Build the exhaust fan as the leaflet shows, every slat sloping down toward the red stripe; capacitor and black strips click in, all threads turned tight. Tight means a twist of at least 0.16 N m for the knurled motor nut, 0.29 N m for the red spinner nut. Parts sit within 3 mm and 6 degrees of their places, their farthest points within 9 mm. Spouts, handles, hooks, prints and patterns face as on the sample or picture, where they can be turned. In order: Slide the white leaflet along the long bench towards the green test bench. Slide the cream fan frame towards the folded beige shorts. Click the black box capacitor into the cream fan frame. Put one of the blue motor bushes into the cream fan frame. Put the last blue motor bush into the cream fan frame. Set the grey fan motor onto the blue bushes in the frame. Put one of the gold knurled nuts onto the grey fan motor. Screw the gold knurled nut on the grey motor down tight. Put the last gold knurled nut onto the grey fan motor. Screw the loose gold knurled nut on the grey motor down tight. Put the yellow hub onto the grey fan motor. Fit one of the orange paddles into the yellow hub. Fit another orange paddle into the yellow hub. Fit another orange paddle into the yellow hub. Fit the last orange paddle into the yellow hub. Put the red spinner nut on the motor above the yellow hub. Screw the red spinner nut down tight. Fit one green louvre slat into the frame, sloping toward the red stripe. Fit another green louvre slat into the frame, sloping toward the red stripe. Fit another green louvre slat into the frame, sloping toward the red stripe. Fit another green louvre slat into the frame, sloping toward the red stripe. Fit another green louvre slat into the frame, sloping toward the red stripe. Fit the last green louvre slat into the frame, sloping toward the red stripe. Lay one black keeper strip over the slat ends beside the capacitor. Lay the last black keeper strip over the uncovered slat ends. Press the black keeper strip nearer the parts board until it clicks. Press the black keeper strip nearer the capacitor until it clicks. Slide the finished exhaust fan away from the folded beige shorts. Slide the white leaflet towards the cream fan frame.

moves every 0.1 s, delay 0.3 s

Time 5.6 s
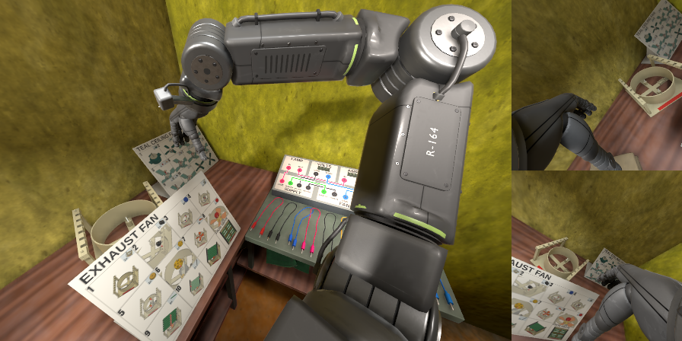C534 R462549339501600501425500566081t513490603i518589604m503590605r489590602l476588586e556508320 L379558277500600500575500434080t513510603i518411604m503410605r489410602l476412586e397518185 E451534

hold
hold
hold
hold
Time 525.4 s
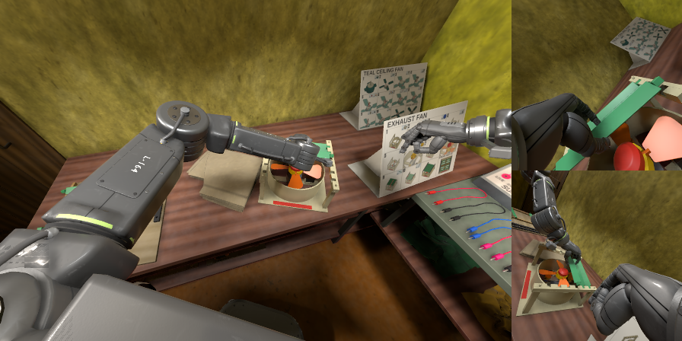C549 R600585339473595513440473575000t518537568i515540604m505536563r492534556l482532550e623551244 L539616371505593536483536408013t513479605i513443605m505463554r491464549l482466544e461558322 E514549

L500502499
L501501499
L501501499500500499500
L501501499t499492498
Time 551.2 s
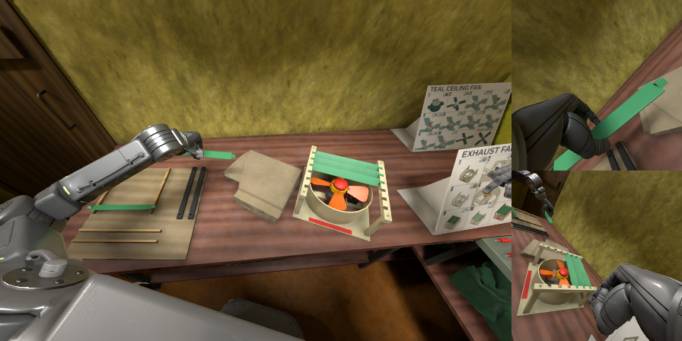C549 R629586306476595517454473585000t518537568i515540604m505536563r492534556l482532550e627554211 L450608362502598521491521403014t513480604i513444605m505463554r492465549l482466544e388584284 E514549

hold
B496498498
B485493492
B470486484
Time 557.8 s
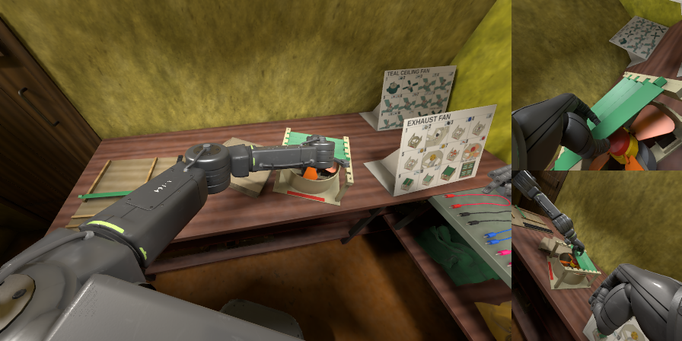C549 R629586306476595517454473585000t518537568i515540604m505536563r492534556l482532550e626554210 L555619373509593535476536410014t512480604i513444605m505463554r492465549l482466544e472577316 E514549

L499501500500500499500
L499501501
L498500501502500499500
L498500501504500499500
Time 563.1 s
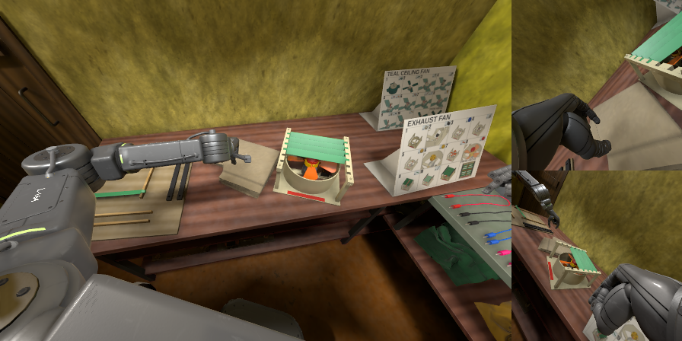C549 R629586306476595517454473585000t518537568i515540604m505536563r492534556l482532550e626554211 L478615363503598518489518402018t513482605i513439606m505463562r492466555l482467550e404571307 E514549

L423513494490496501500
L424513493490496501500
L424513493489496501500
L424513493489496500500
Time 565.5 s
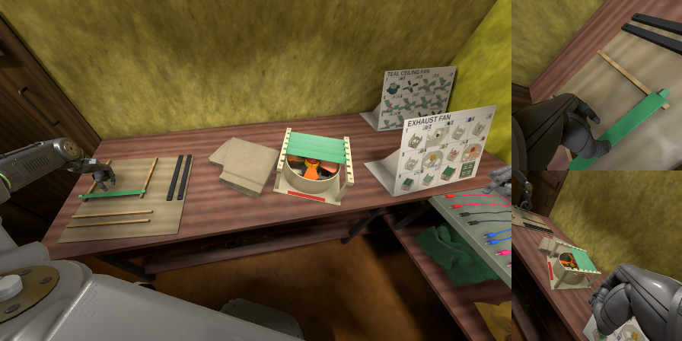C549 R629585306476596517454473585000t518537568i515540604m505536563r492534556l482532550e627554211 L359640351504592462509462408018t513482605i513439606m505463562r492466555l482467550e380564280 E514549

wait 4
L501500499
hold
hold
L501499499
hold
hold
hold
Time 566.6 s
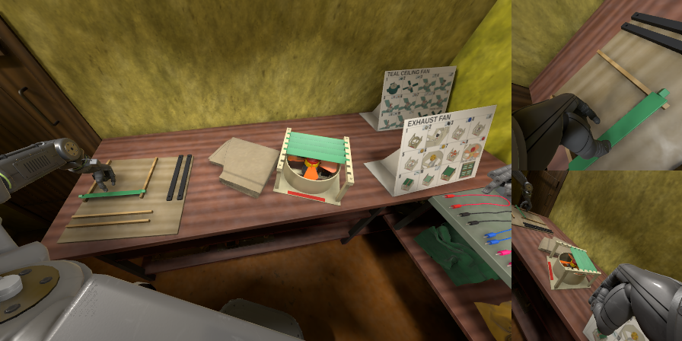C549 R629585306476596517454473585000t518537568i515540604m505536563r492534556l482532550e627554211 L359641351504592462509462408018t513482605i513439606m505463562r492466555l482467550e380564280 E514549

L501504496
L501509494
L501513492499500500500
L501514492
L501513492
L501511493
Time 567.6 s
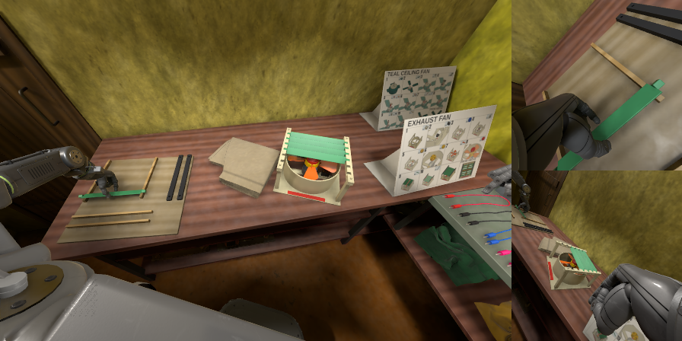C549 R629585306476596517454473585000t518537568i515540604m505536563r492534556l482532550e627554211 L360647347504592461509461408018t513482605i513439606m505463562r492466555l482467550e380565279 E514549

hold
L500501500
L499502500t500497500i500503500
Lt500495500i500505500
L499501499500501500500t500495500i500506500
L500500499t500499500i500502500
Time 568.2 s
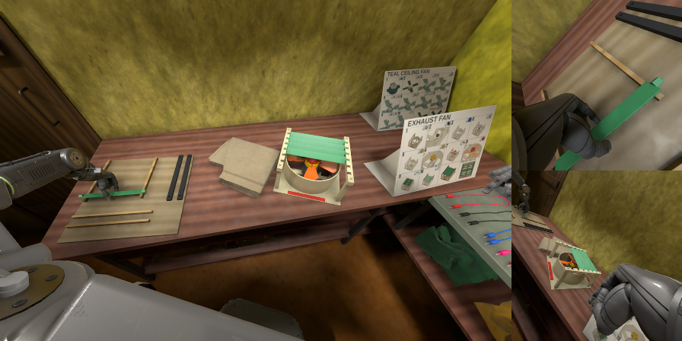C549 R629585306476596517454473585000t518537568i515540604m505536563r492534556l482532550e627554211 L360647347504592461509461408018t513482605i513439606m505463562r492466555l482467550e380565279 E514549

L500500499500500500500t500495499i500505499
Lt501491498i501508498m500500497r500500497l500500498
hold
L500499499t501491498i501509498l501500498
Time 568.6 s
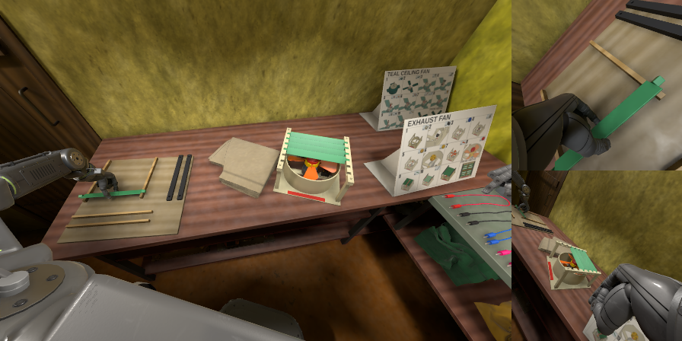C549 R629585306476596517454473585000t518537568i515540604m505536563r492534556l482532550e627554211 L360648347504592461508461408014t513480605i513442606m505463562r492466555l482467550e380566280 E514549

Lt500491498m500500497r500500498l501500498
Lr500500498
Lm500500497r500500498l500500498
L501496499
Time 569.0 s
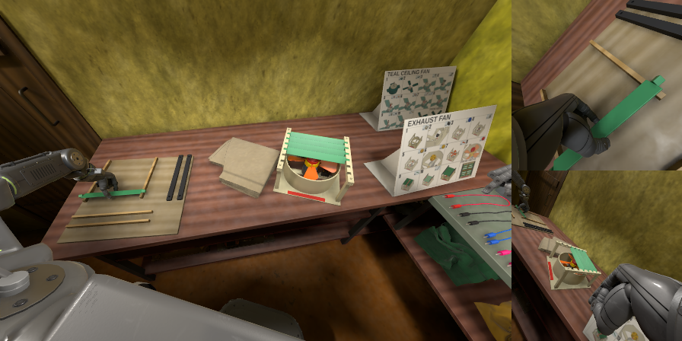C549 R629585306476596517454473585000t518537568i515540604m505536563r492534556l482532550e627554211 L360648347504592461509461408012t513478605i513444605m506463559r492466553l482467548e380566280 E514549

L501490499
L504485499501500500500m500499498r500499498l500499499
L509483500
L518484500502501500500
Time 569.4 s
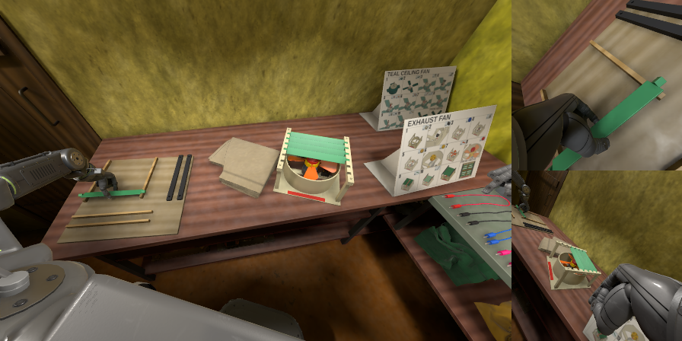C549 R629585306476596517454473585000t518537568i515540604m505536563r492534556l482532550e627554211 L360648347504592461509461408012t512478605i513444605m506463556r492467551l482467546e380565280 E514549

L529485501503502500500
L541484502505502500500
L555482504506503500500
L566480505507503500500
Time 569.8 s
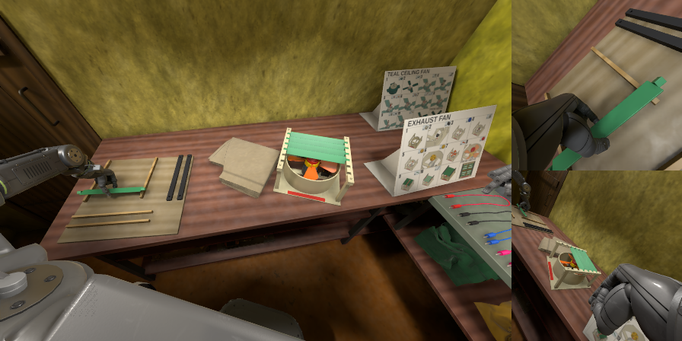C549 R629585306476596517454473585000t518537568i515540604m505536563r492534556l482532550e627554211 L362643347504592462509462408012t512478605i513444605m506462554r492466549l482466545e378563277 E514549

L572479505507503500500
L574479504507503500500
L574479504508504500500
L574479505508504499500
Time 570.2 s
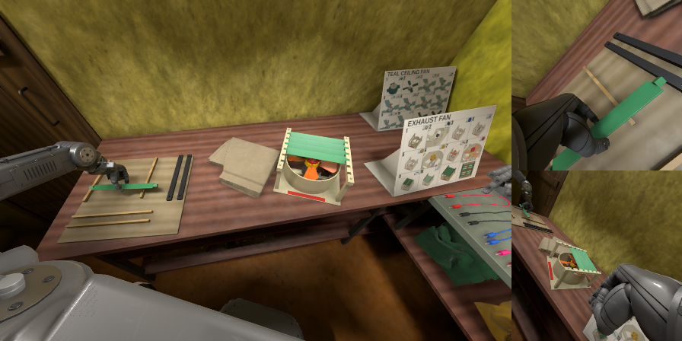C549 R629585306476596517454473585000t518537568i515540604m505536563r492534556l482532550e627554211 L375639349502594467507467406012t512478605i513444605m506462554r492466549l482466545e376559273 E514549

L574478505508504499500
L574478505508504499500
L575479505508503499500
L574479505508503499500
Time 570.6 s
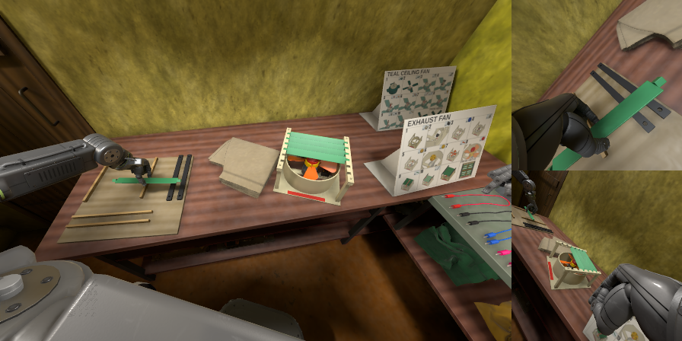C549 R629585306476596517454473585000t518537568i515540604m505536563r492534556l482532550e627554211 L402632351500597476502476403012t512478605i513444605m506462554r492466549l482466545e376558273 E514549

L574479505508503499500e517512532
L574479505508504499500
L574479505508504500500
L574479504508504499500
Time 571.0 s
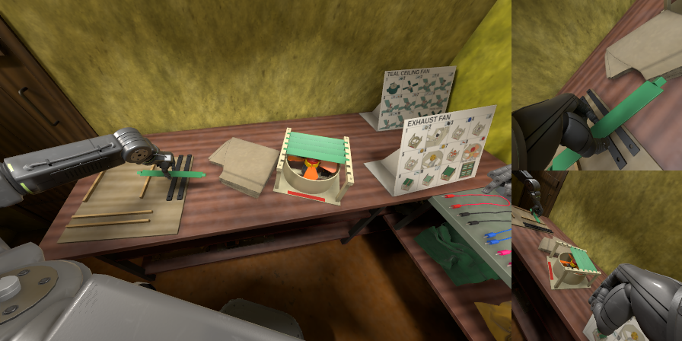C549 R629585306476596517454473585000t518537568i515540604m505536563r492534556l482532550e627554211 L423626353499599483499483401012t512478605i513444605m506462554r492466549l482466545e379561279 E514549

L573479504508504499500
L573479504508504499500e542510544
L574479505507504499500e546497546
L574479505508504499500e549482546
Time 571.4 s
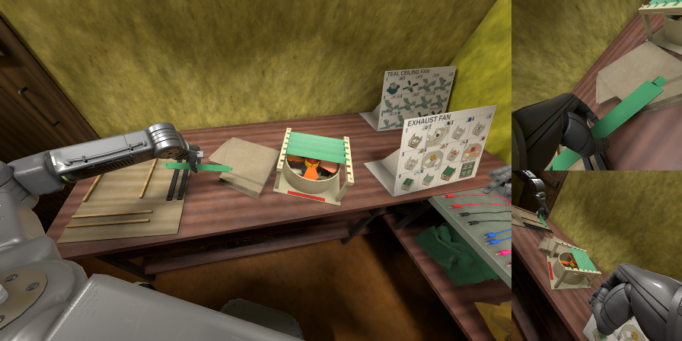C549 R629585306476596517454473585000t518537568i515540604m505536563r492534556l482532550e627554211 L450618355499600493494493400012t512478605i513444605m506462554r492466549l482466545e387566291 E514549

L574478505508503499500e552470544
L573478504508503499500e558460541
Re500500502 L573478504508504499500e562454536
L572479504508504499500e568449529
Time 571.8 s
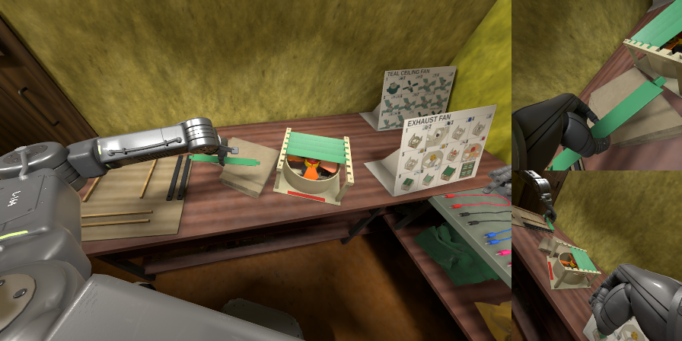C549 R629585306476596517454473585000t518537568i515540604m505536563r492534556l482532550e627554211 L475612357500600501490501401012t512478605i513444605m506462554r492466549l482466545e401566306 E514549

L572478505508504499500e571446521
L571478505508503498500e572454514
L571478505508503498500e569473509
L571479505508504498500
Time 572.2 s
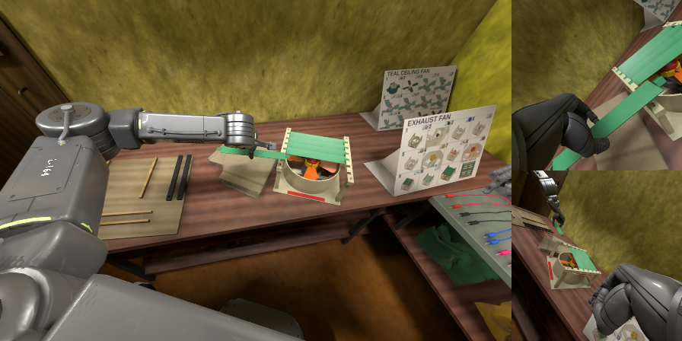C549 R629585306476596517454473585000t518537568i515540604m505536563r492534556l482532550e626554211 L499605359501599510486510402012t512478605i513444605m506462554r492466549l482466545e420553318 E514549

L572480505508504498500
L573485505509504498500
L574493504510504497500e568510494
L564510503510505497500e559519493
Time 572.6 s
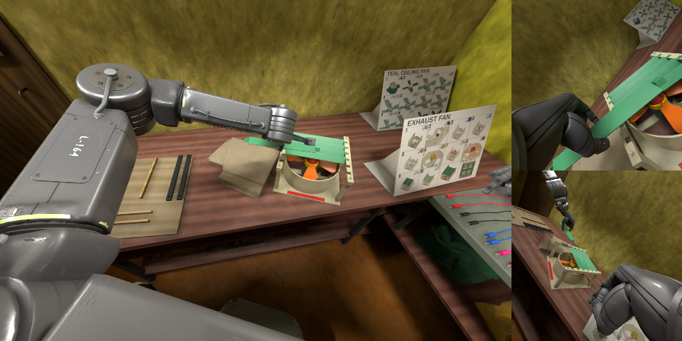C549 R629585306476595517454473585000t518537568i515540604m505536563r492534556l482532550e626554211 L519599361502598518483518403012t512478605i513444605m506462554r492466549l482466545e443541322 E514549

L545533501509505497500t502491498i501507498r500499499l500499499e544528494
L525547500508504497500e527533496
L510552499507503497500
L502545499505502498500
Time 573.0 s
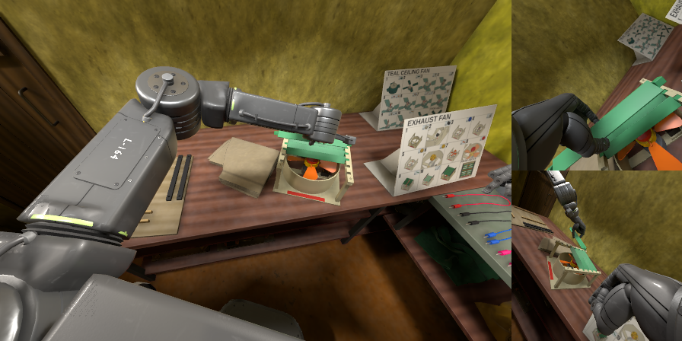C549 R629585306476596517454473585000t518537568i515540604m505536563r492534556l482532550e626554210 L544595364505596527480527406012t512478605i513444605m506462554r492466549l482466545e464543321 E514549

L499534498
L498522498
hold
hold
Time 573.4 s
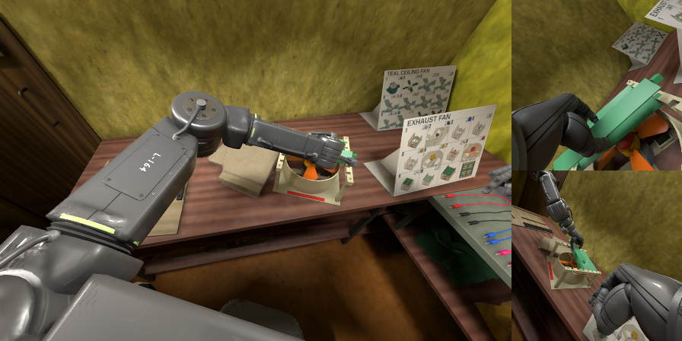C549 R628586306476595517454473585000t518537568i515540604m505536563r492534556l482532550e626554210 L553608364509593535477536410012t513478605i513445605m506462554r492465548l482465544e471553320 E514549

hold
hold
hold
hold
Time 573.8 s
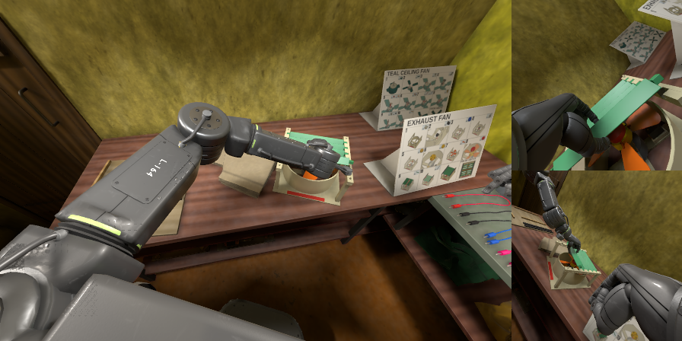C549 R629586306476595517454473585000t518537568i515540604m505536563r492534556l482532550e626554210 L553616364509593537476538411012t513478605i513445605m506462554r492465548l482465544e471557320 E514549

hold
hold
hold
L498499500t500491498
hold
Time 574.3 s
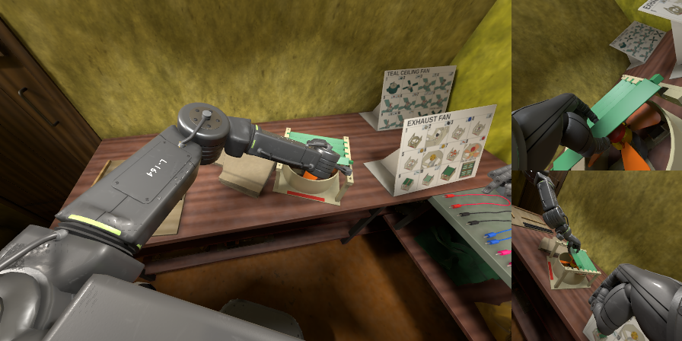C549 R629586306476595517454473585000t518537568i515540604m505536563r492534556l482532550e626554210 L553616364509593536476538411012t513478605i513445605m506462554r492465548l482465544e471557320 E514549

hold
L498499499
hold
hold
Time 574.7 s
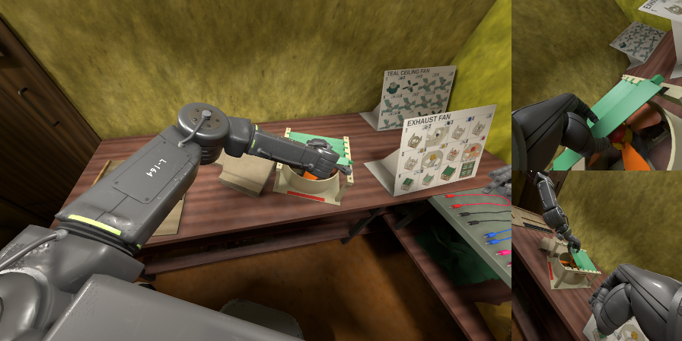C549 R629586306476595517454473585000t518537568i515540604m505536563r492534556l482532550e626554210 L553616364509593536476538411012t513478605i513445605m506462554r492465548l482465544e471557320 E514549

hold
L498503500496501501500
L497507501493501502500
L497508501493500502500
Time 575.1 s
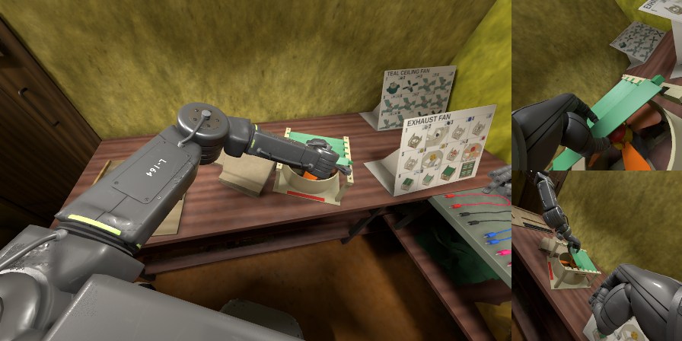C549 R629586306476595517454473585000t518537568i515540604m505536563r492534556l482532550e626554210 L553616364509593536476538411012t513478605i513445605m506462554r492465548l482465544e471557320 E514549

L497507501496500502500
L499505500
L499503499500500501500
L500502499
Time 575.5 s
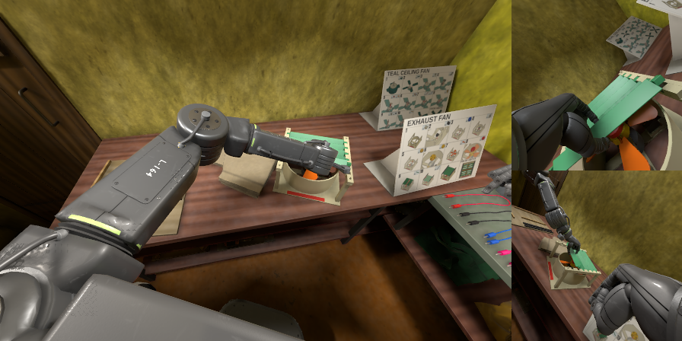C549 R629585306476595517454473585000t518537568i515540604m505536563r492534556l482532550e626554210 L552618365508595531475532409012t513478605i513445605m506462554r492465548l482465544e471558320 E514549

L500501499
L501501499500500499500
hold
L500501499
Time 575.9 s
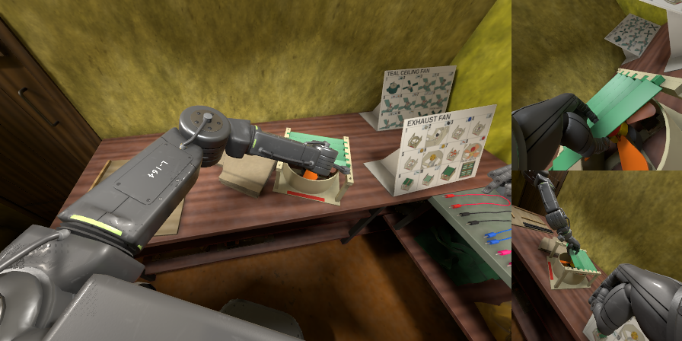C549 R629586306476595517454473585000t518537568i515540604m505536563r492534556l482532550e626554210 L552620365507595530474531408012t513478605i513445605m506462554r492465548l482465544e472559319 E514549

L499501499500500499500
L499501500
L499500501
L498500501502500499500
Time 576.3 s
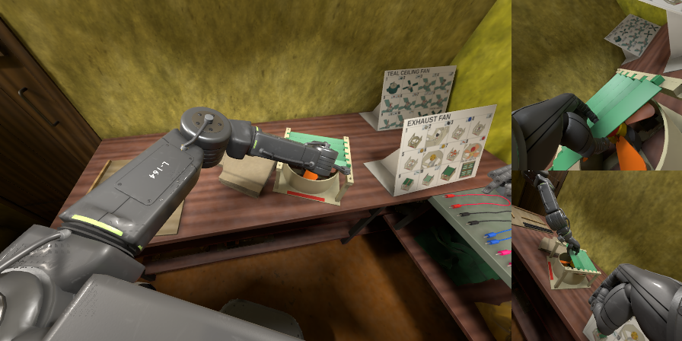C549 R629585306476595517454473585000t518537568i515540604m505536563r492534556l482532550e626554210 L553620365507595530475531408012t512478605i513445605m506462554r492465548l482465544e472559319 E514549

L498500501503500499500e501498499
L498500501503500499500
L498499500502500499500
hold
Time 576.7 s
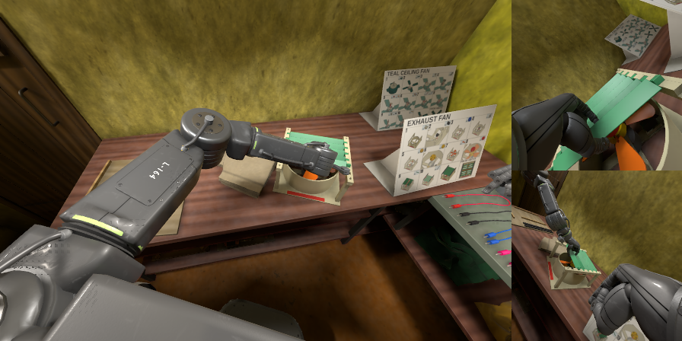C549 R629585306476595517454473585000t518537568i515540604m505536563r492534556l482532550e626554210 L553620365508595530475531408012t512478604i513445605m506462554r492465548l482465544e472560319 E514549

hold
hold
L499500499505500498500
L499500499509500497500
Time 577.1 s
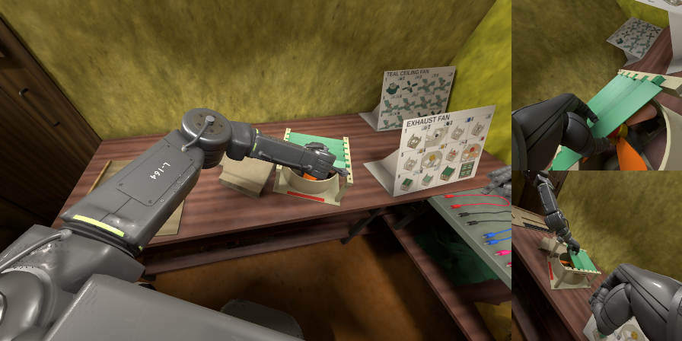C549 R629586306476595517454473585000t518537568i515540604m505536563r492534556l482532550e626554211 L553621365509594533475534409012t513478605i513445605m506462554r492465548l482465544e472560319 E514549

L498501499512500496500
L498501498514500496500
L498502498514500496500
L498503498513500496500t500491498i500504500
L498503498512500496500
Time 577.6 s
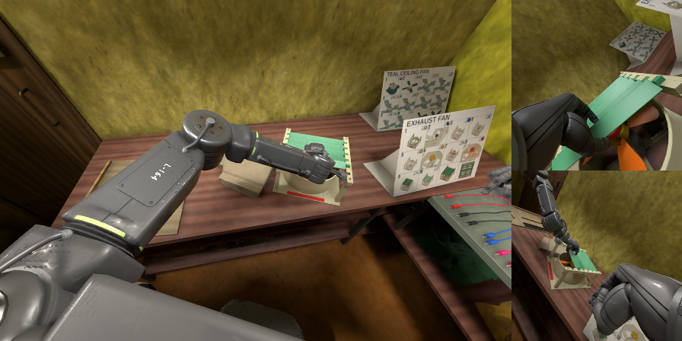C549 R629586306476595517454473585000t518537568i515540604m505536563r492534556l482532550e626554211 L553621365511592538476540411012t513478605i513445605m506462554r492465548l482465544e472561319 E514549

L498503498512500497500t500490497
L498503498511500497500t500491498i501504499
L499503498510500497500t500494499
Lt500499500i500501500
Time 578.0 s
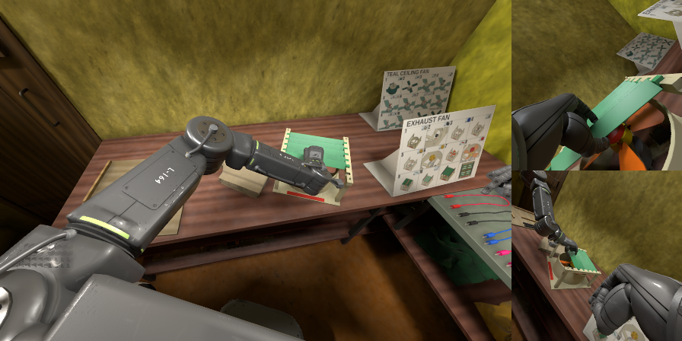C549 R629586306476595517454473585000t518537568i515540604m505536563r492534556l482532550e626554211 L553622365515584553478555419011t512478604i513446605m506462554r492465548l482465544e472565319 E514549

Lt500501500i499499500
L499500499t500502500i500499500
L498499499501500500500t500502500i500498500
Lt500503500i500497500
